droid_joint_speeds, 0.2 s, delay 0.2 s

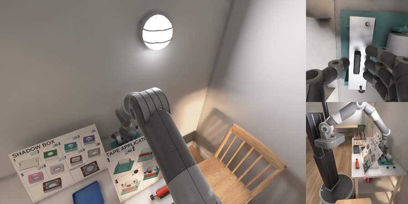R joints -29 54 -1 85 -12 49 -13, 608 298 96, 0 0 -100, 88 48 0, 30, tips 0 -28 176, 30 25 178, 0 26 178, -30 25 178. Torso joints 858. Base. Camera 25 156 937, 77 -1 -64, -1 -100 0

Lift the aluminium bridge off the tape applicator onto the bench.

[0.00, 0.00, 0.00, 0.00, 0.00, 0.00, 0.00, 0.84, 0.000, 0.026, 0.000, 0.000, -0.022, -0.001, 0.000, -0.027, 0.000, 0.000, -0.027, -0.001, 0.000, 0.000, 0.000, 0.00]
